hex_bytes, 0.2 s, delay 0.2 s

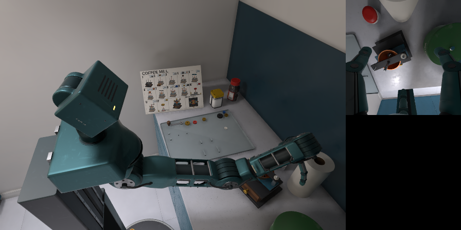R 416 749 467, 0 100 0, -37 0 -93, 148, tips 0 -85 152, 72 42 152, -73 42 153. Base. Camera 991, -3 68 73, 100 4 0

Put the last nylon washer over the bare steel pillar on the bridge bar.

7CC8617D285280E82A08680087B8007BB7D77FE8417DC7F4800800800
